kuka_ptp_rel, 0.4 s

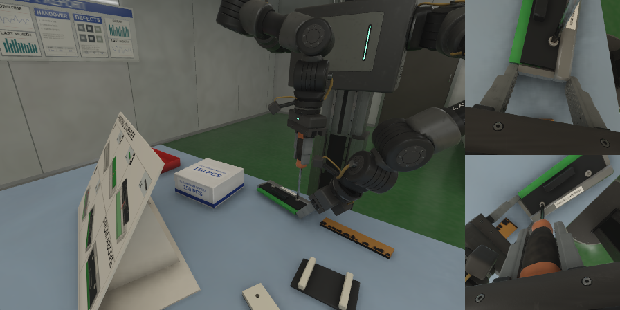R joints 97 -5 -110 95 -69 5 49, 451 26 157, 0 0 -100, -63 -77 0, 29. L joints 73 26 -112 87 -35 15 41, 467 72 18, -19 -58 -79, -95 31 -1, 58. Torso joints 803. Base. Camera 1035 232 392, -75 -56 -36, -60 80 0

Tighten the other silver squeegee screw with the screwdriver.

R: PTP_REL {A1 0.37, A2 -0.04, A3 -0.21, A4 1.02, A5 0.23, A6 -0.22, A7 52.31}
R: GRIP(0.3)
L: PTP_REL {A1 0.11, A2 0.04, A3 0.05, A4 0.17, A5 -0.08, A6 -0.04, A7 0.12}
L: GRIP(47.7)
SET_torso({t1 -1.1})
